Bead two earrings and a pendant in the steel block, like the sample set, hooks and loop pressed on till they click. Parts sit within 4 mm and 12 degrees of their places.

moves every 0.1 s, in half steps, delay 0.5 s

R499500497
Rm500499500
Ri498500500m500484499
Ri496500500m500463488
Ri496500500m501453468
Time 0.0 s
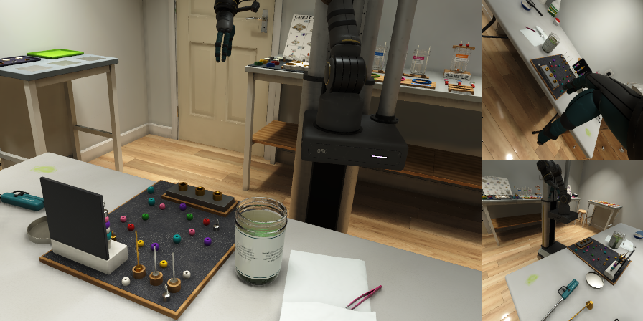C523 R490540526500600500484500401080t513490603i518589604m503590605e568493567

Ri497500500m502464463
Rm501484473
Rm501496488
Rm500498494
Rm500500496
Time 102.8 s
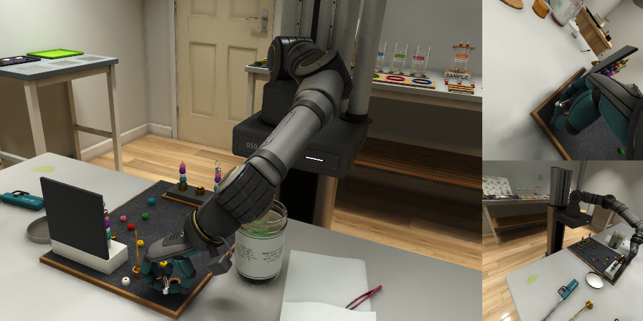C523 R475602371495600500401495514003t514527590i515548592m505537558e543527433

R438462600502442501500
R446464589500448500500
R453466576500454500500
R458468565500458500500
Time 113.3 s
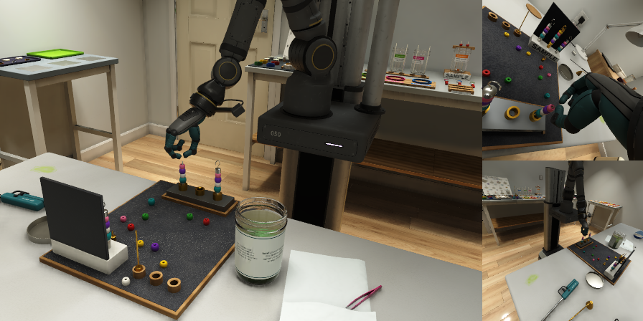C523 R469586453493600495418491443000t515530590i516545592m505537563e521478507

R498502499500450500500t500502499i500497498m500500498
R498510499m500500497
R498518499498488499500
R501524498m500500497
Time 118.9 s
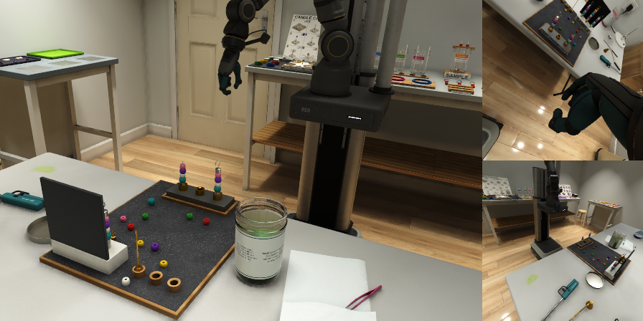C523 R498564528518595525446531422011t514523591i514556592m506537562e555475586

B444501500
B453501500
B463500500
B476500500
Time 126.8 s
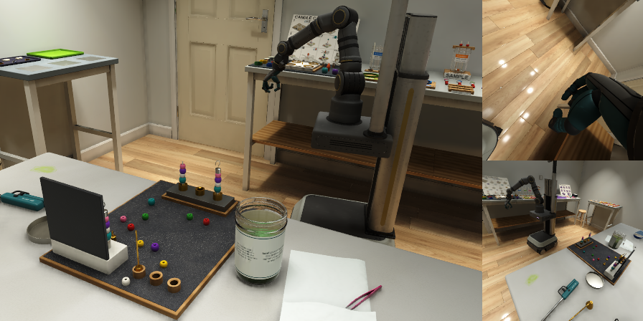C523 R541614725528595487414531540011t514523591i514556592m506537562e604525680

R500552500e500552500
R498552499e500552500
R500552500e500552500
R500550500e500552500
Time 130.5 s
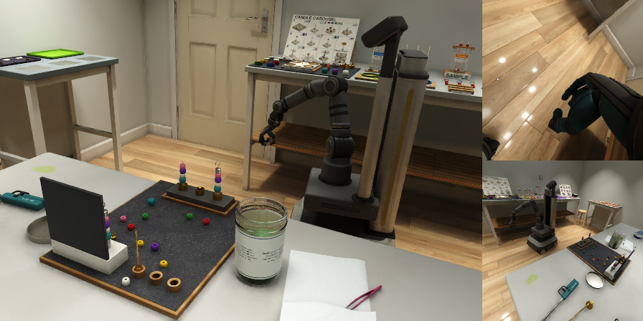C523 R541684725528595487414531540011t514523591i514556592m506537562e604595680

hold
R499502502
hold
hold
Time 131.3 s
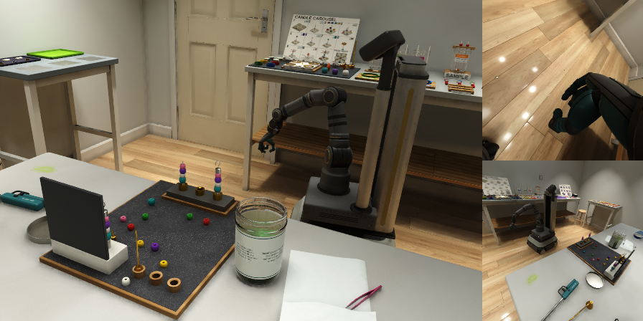C523 R541692725528595487414531540011t514523591i514556592m506537562e605603679

R466596444508512514500t500501499i500498499m500500498
R465600441508514514500t500499500i500499500m500500501
R467596442508514514500t500501500i500498500m500500499
R470588445508512514500i500500501m500500501
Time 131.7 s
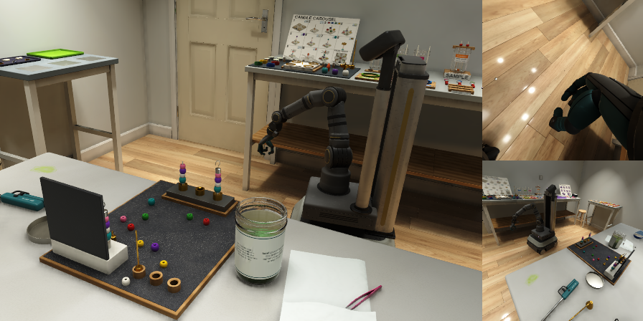C523 R539697722525596487414528543008t514525590i515554591m506537562e604603679

R471584448506512511500i500499500
R469586447508512512500i500501500
R465590446510514513500
R464594443512514513500
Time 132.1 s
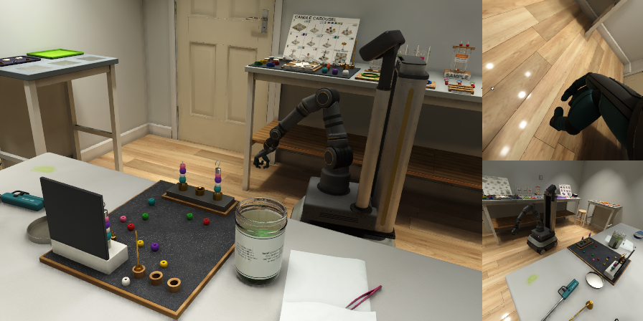C523 R532714712517598490416519551007t514525590i515553591m506537562e594605680

R462598442512516513500
R463602441512516513500
R464606439514514514500
R467608442514514514500
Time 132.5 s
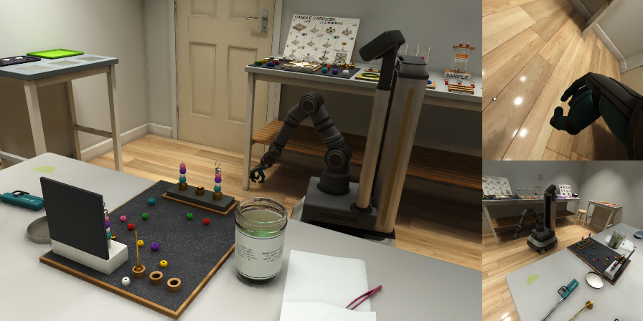C523 R527730703509599493419511558006t514526590i515553591m506537562e574612668

R471612448513514511500
R476616456509512510500
R481620465
R490620477503504503500
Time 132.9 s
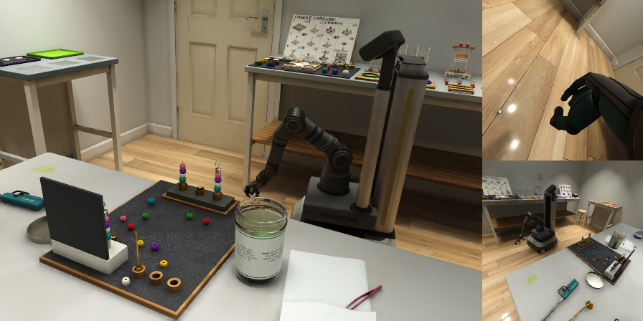C523 R520748693500600499425501566006t514526590i515553591m506537562e557629651

R494610487
R500588496
R501560498
R500532500
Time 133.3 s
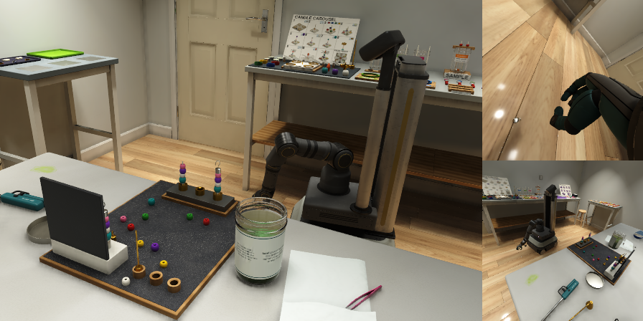C523 R515768685495600506430492571006t514526590i515553591m506537562e551652636

R500512500
hold
hold
R500514500498504499500
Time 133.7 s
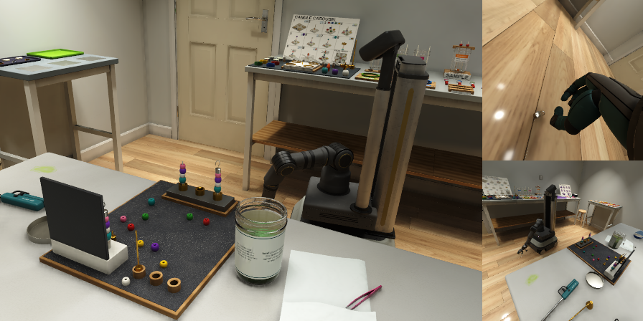C523 R514785683494600507431491571006t514526590i515553591m506537562e551669635

R498530499498508499500
R498540499500510500500
R498538499t500502500i500498500
R500534500t500504500i500496500
R502528501i500496500
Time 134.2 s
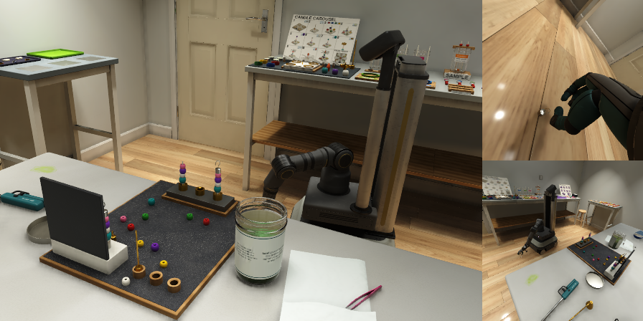C523 R514786683494600506431491572006t514526590i515553591m506537562e551671635

R501518498t500503500i500495500
Rt500502500i500495500
R500502500t500502500i500495500
Rt500503500i500495500
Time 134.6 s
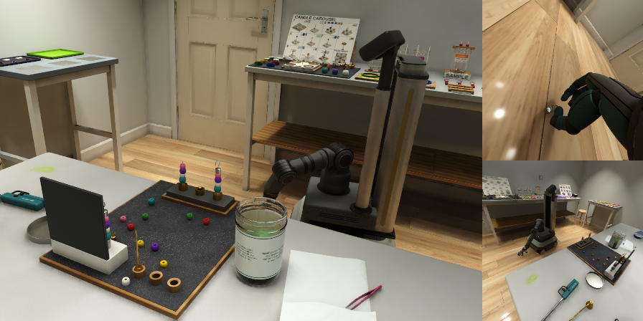C523 R514793683495600507434491575005t514527590i515552591m506537562e553678634

Rt500503500i500496500
Rt500501500i500501500
Rt501501499i501498499
R500500500m500500498
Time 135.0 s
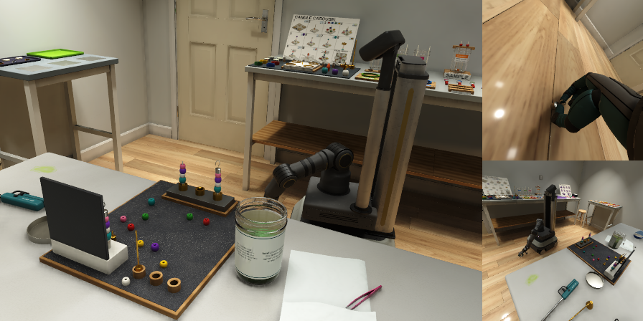C523 R514796683495600507434491575000t514531590i515547592m506537562e553681634

R500486500m500500497
R500470500t500502499i500498499
R500460500m500500497
R500460500
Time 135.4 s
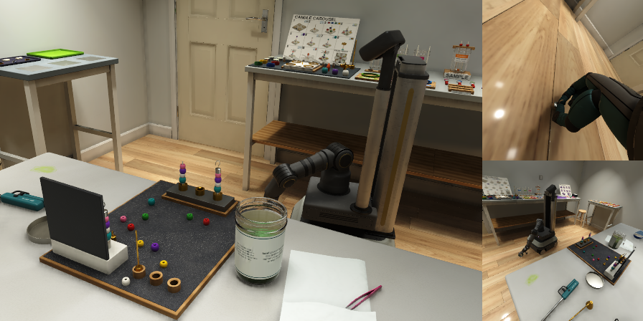C523 R514796683494600507434491575000t514532590i516545592m506537562e553680634

R500472500
hold
hold
hold
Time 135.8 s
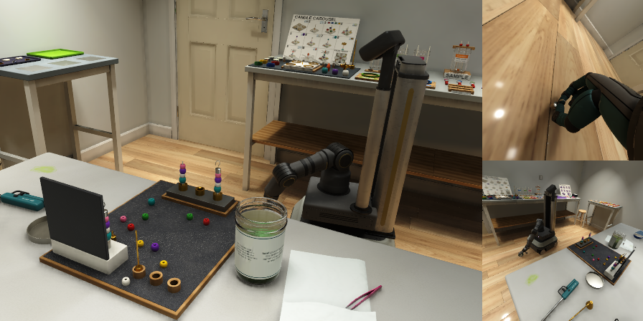C523 R514793683494600507434491575000t515532590i516544592m506537559e552676634

R500478500500498500500
R500454500500494500500
R499422502500490500500
R501404503498486499500
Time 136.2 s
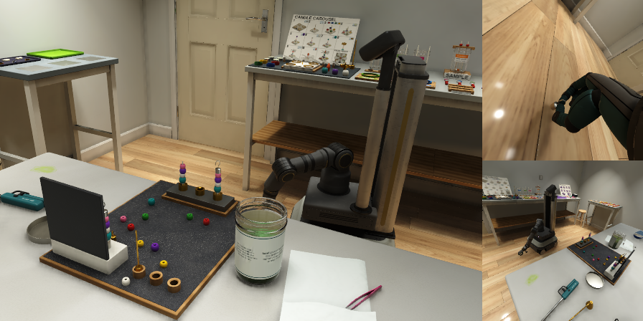C523 R514789683495600507434491575000t514532590i516544592m506537557e552673634

R504392506498486499500
R507388509500484500500
R508386514500484500500
R511382517500484500500
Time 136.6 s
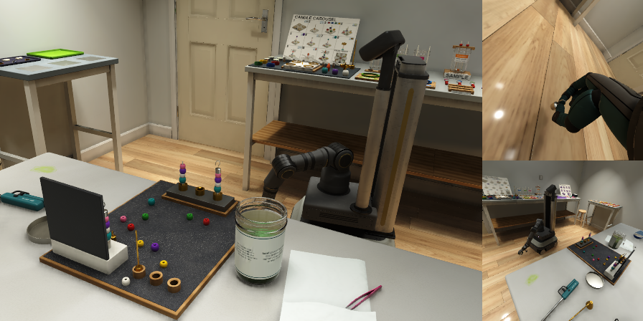C523 R514782683494600507432491573000t514532590i516544592m506537557e551666635

R513380522500484500500
R516380525500484500500
R517382528500482500500
R519382529498482499500
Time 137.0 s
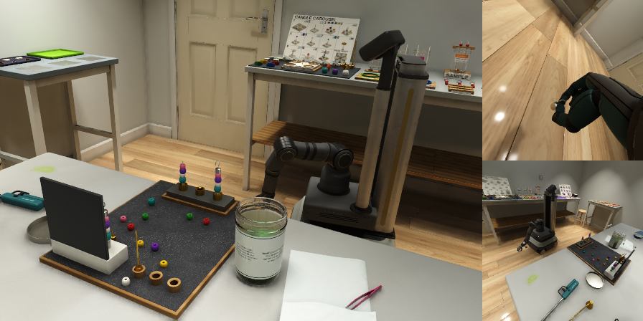C523 R515762684494600506425491566000t514532590i516544592m506537557e552646639

R518382531498482499500
R518382531498484499500
R518382531500484500500
R517384528500484500500
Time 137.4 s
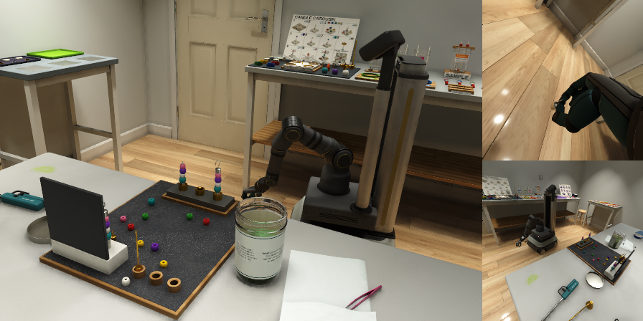C523 R517741688493600505419491558000t514532590i516544592m506537557e560625646

R516394525500486500500
R513406522500486500500
R512420520498488499500
R510436519500490500500
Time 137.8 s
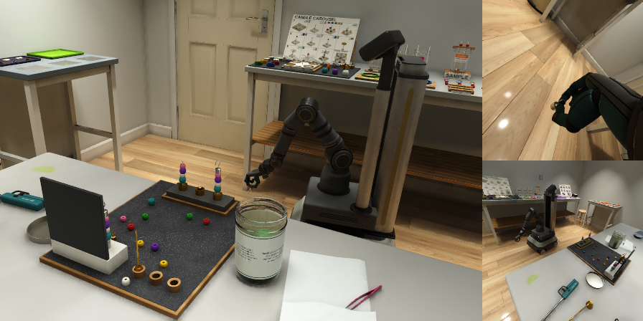C523 R520720693492600504413492549000t514532590i516544592m506537557e578608655

R507450516
R506466511503496499500
hold
R501494503499498497500
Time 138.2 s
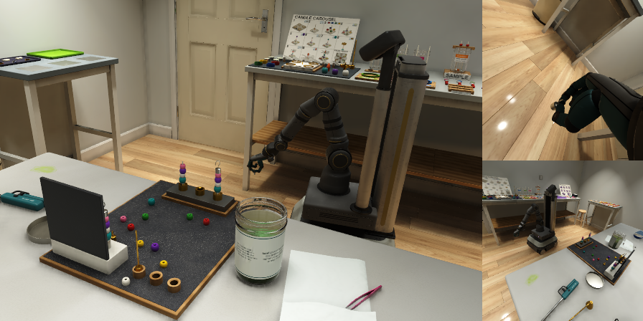C523 R523703697492600502409492541000t514532590i516544592m506537557e597600661

hold
hold
R499500502
hold
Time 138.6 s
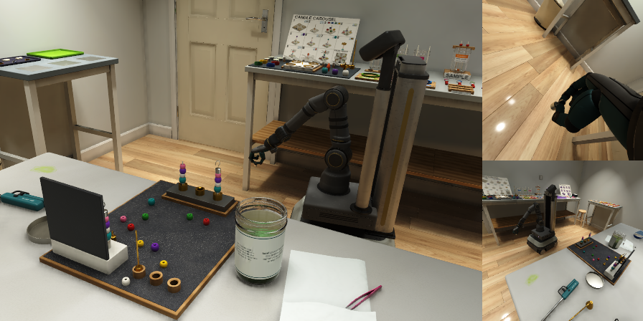C523 R524696700492600504408491539000t514532590i516544592m506537557e603599661

hold
R500500500
hold
hold
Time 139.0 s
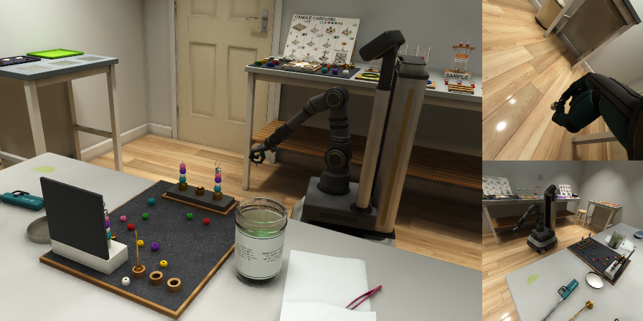C523 R524696700492600503408492538000t514532590i516544592m506537557e603599661

hold
R500498500
R500494500e502494501
R500486500e502486501
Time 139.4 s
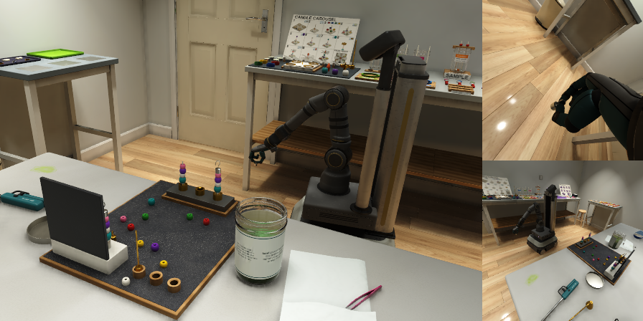C523 R524696700492600503408492538000t514532590i516544592m506537557e603599661

R499478502e499476502
R500470500e500470500
R499462502e500462500
R500456500e500456500
R500448500e503450499
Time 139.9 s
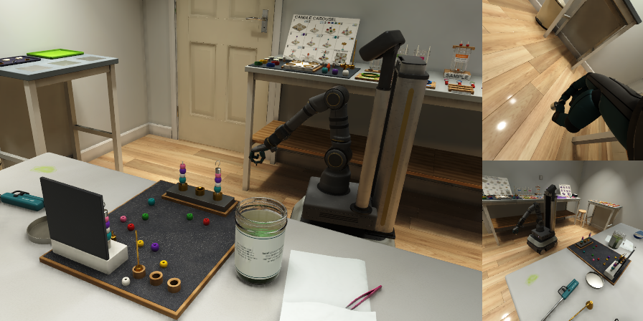C523 R524695700492600503408492538000t514532590i516544592m506537557e603598661

R500442500t501502499e505448498
R499436502e508448495
R499442502e505450498
R500448500e501450498
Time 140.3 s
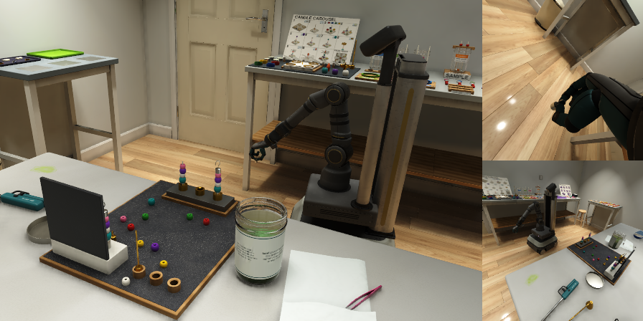C523 R524690700492600503408492538000t514532590i516544592m506537557e603592661

R500450500e500450500
R498448499e501450498
R499450502e500450500
R500450500e500450500
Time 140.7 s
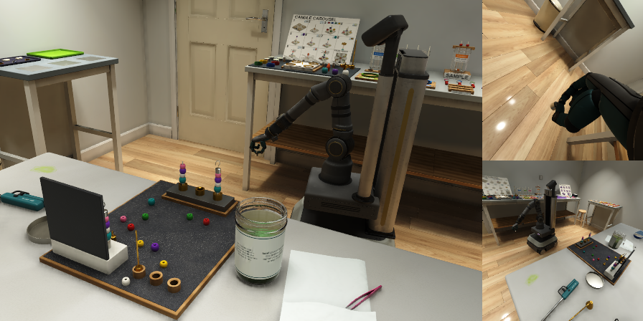C523 R524679700492600503408492538000t515532590i516544592m506537557e604583661

R500450500e500450500
R500450500e500450500
R499452502e499450502
R499450502e500450500
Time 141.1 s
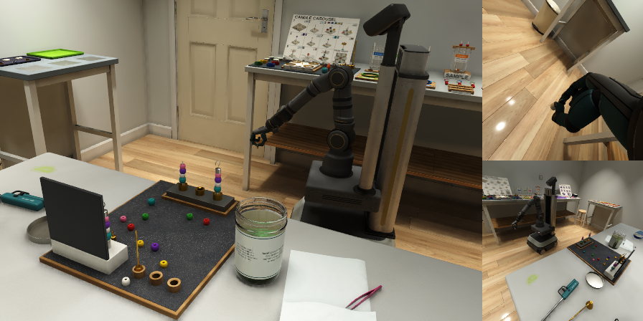C523 R524670700492600503408492538000t515532590i516544592m506537557e604574660

R500450500e500450500
R498448499e500450500
R500450500e500450500
R499452502e500450500
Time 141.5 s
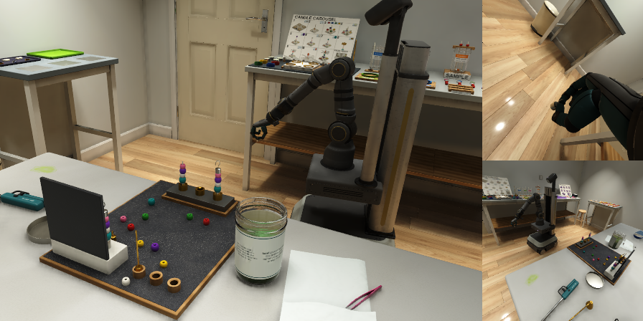C523 R524661700492600503408492538000t515532590i516544592m506537557e604565661

R500452500e500450500
R500452500e500450500
R499450502e500450500
R499450502e500450500
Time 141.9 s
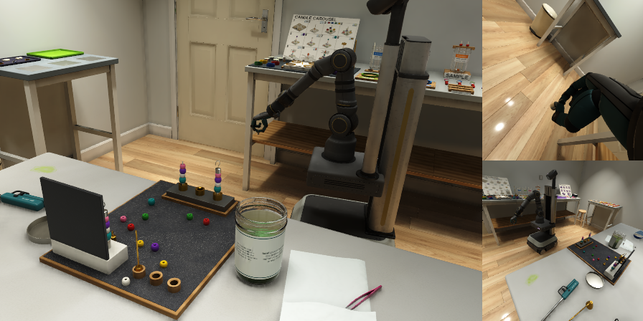C523 R524653700492600503408492538000t515532590i516544592m506537557e604556661

R499448502e501450498
R500448500e501450498
R498450499e500450500
R500452500e499450502
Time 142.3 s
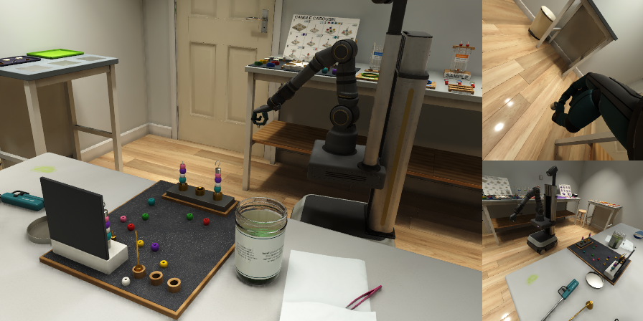C523 R524644700493600503408492538000t515532590i516544592m506537557e604547661

R499450502e499450502
R500448500e501448498
R500446500e501448498
R500448500e500448500
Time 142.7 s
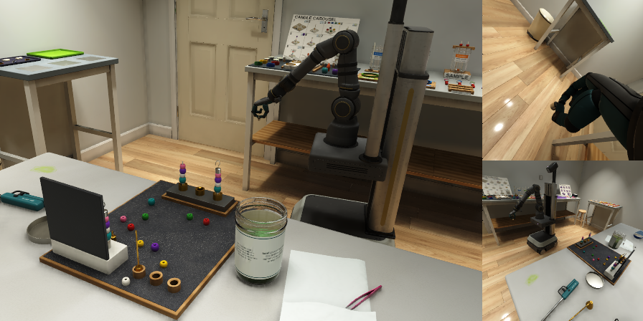C523 R524635700492600503408492538000t515532590i516544592m506537557e604538660

R499448502e500448500
R499450502e499450502
R498450499e500450500
R500452500e500450500
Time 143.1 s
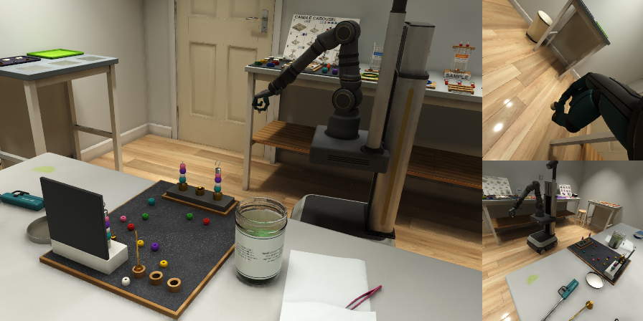C523 R524626700492600503408492538000t515532590i516544592m506537557e604529660

R500452500e500450500
R499450502e500450500
R499450502e500450500
R499450502e500450500
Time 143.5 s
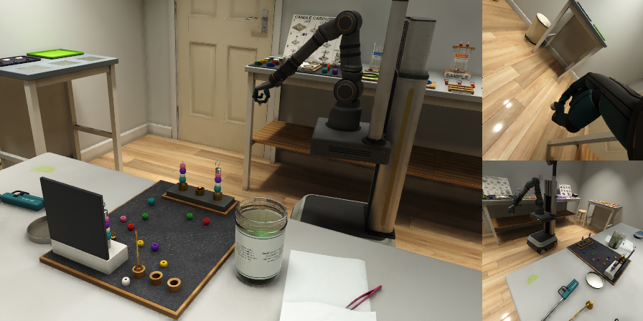C523 R524617700492600503408492538000t515532590i516544592m506537557e604520661

R500452500e500450500
R500454500e497450501
R500460500e494450504
R499468502e492458505
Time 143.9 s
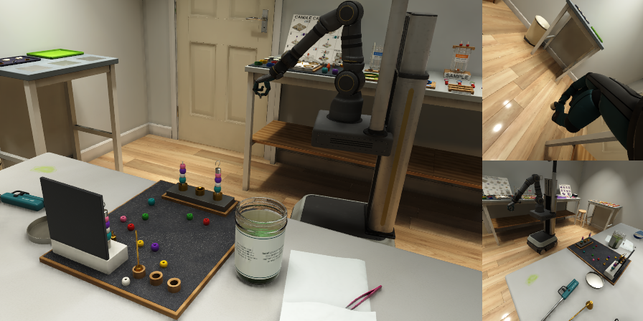C523 R524608700493600503408492538000t515532590i516544592m506537557e604512661

R499476502e495470502
R497484501e497484501
hold
hold
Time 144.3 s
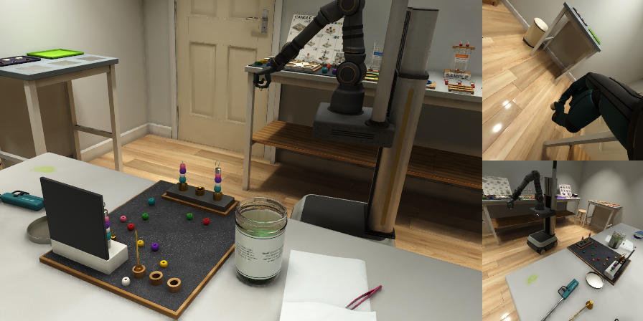C523 R525600699492600503408492538000t515532590i516544592m506537557e604503661

hold
hold
R500496500
R500484500e500484500
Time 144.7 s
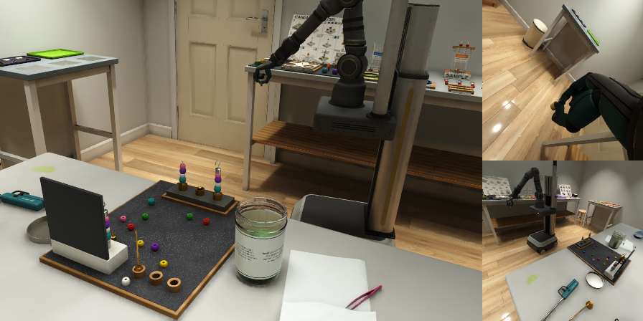C523 R524596700492600503408492538000t515532590i516544592m506537557e603499661

R500468500e500466500
R499450502e503452499
R499436502e508448495
R499438502e508448495
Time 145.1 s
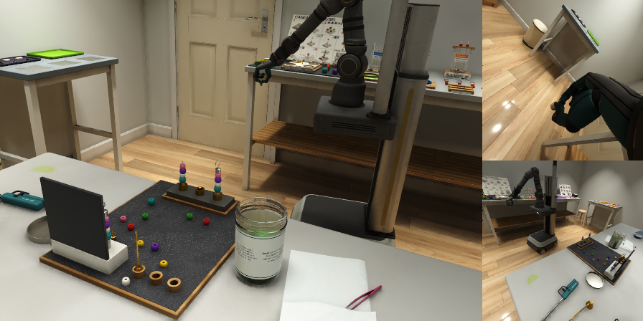C523 R524596700492600503408492538000t515532590i516544592m506537557e603499661

R500444500e505450498
R500452500e500450500
R499450502e500450500
R499450502e500450500
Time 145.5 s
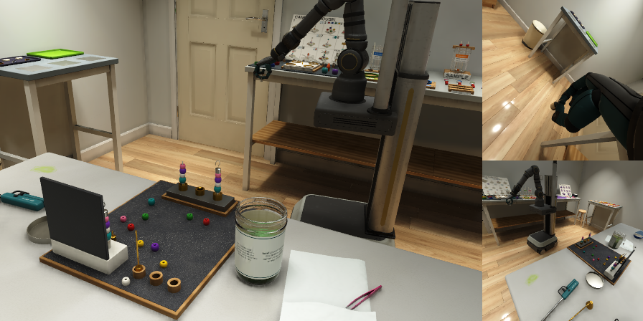C523 R524588700492600503408492538000t515532590i516544592m506537557e604492661

R499450502e500450500
R500450500e500450500
R500456500e495450502
R500470500e492458505
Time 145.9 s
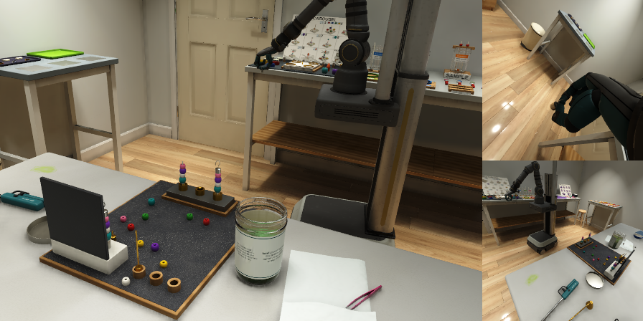C523 R524579699492600503408492538000t515532590i516544592m506537557e604483661

hold
hold
hold
hold
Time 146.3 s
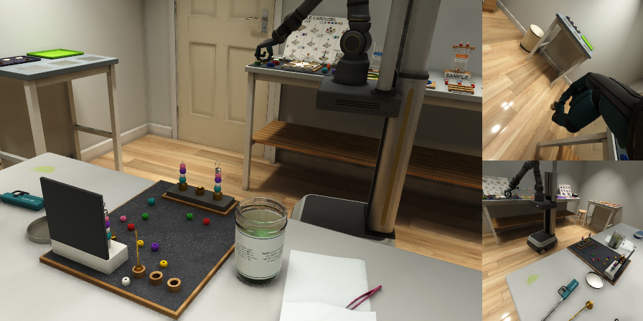C523 R524570700492600503408492538000t515532590i516544592m506537557e604474661

hold
hold
B502501503
B507503509
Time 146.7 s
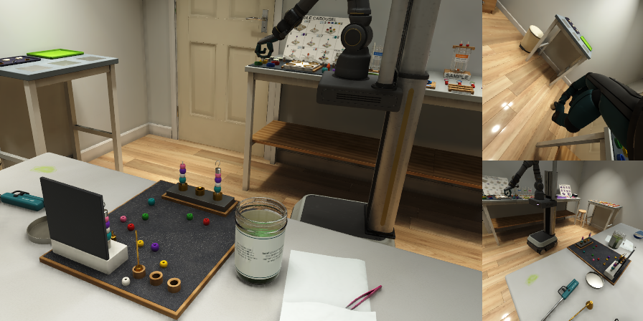C523 R525568699493600503408492538000t515532590i516544592m506537557e603471661

R497500501 B513506518
B519509526
B524511533
B529514541
B533517548
B538519554
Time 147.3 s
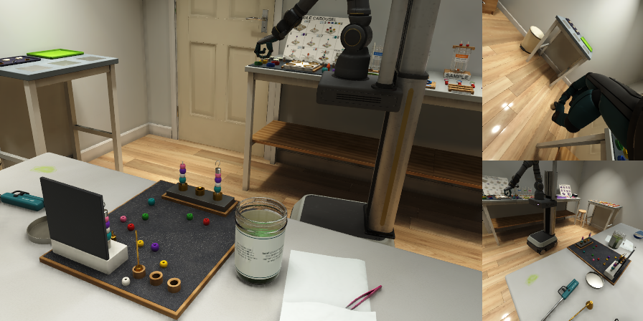C523 R522568697492600503407492537000t515532590i516544592m506537557e600471660

B542521560
B546523566
B549526571
B552527575
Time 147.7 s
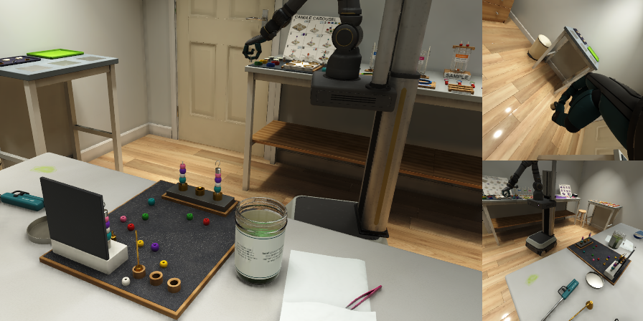C523 R506568684492600502404492527000t515532590i516544592m506537557e586471654

B554529579
B556530582
B557531584
B558531585
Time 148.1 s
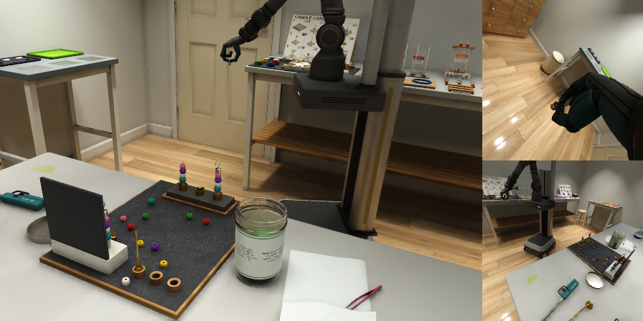C523 R482568656492600500401492509000t515532590i516544592m506537557e566471641

B559532585
B559532586
B558531585
B557530583
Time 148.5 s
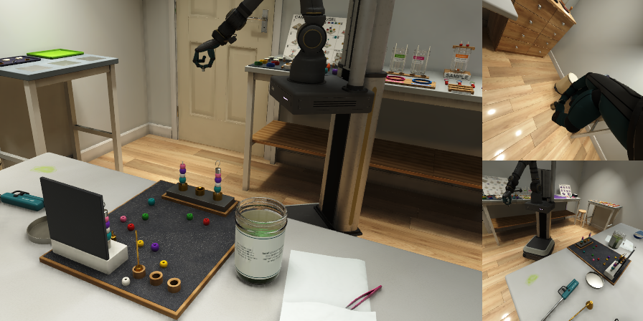C523 R460568615492600499401492485000t515532590i516544592m506537557e545471619

B556530581
B554529578
B551527574
B548525570
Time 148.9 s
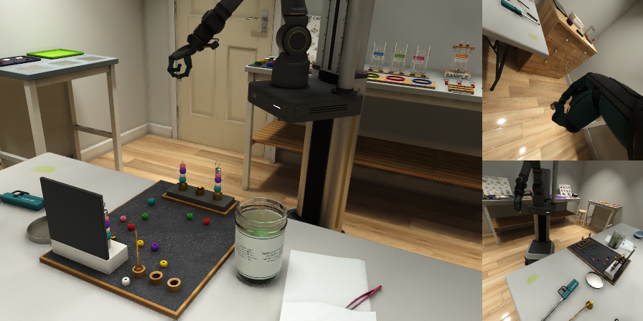C523 R447568566493600497408492461000t515532590i516544592m506537557e528471591

B545523565
B541521559
B536518553
B532516546
